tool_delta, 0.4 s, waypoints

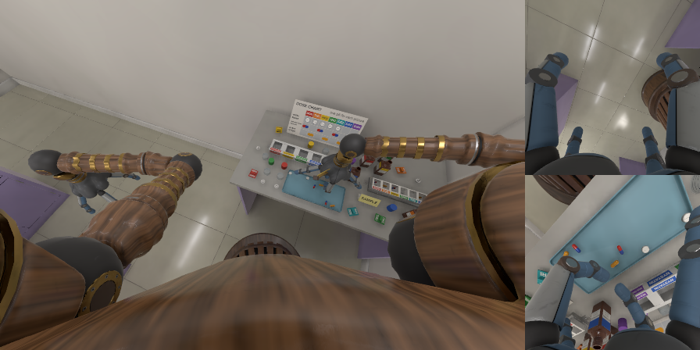R 307 774 352, 1 100 -1, 26 1 96, 20, tips 0 -20 163, 146 0 157, 0 20 163, -146 0 157. L -681 768 286, 0 100 0, 67 0 74, 195, tips 0 110 179, 110 0 179, 0 -110 179, -110 0 179. Camera 839, 0 90 44, 100 0 0

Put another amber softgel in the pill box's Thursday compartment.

R507498559500501504499t500500500i500500500m500500500r500500500 L500500500
